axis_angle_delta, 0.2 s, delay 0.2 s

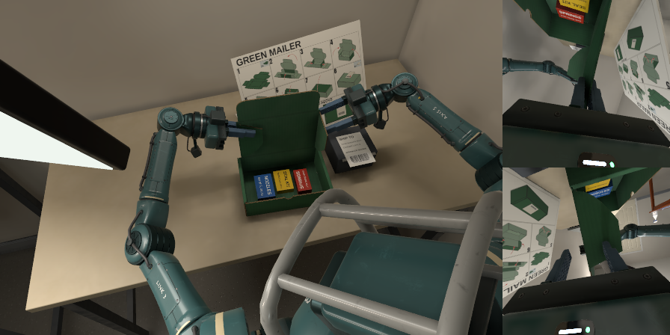R 563 -143 186, 7 94 -34, -100 8 2, 59. L 583 61 189, -12 -93 -34, 99 -12 -1, 8. Base. Camera 1 158 857, 57 -9 -82, -24 -97 -7

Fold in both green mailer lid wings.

right position: 0.6 4.2 0.0; rotation: 0.60 0.24 0.76 0.4; gripper: 3.3
left position: 0.2 0.0 -0.1; rotation: 0.13 0.27 0.96 1.2; gripper: 0.4
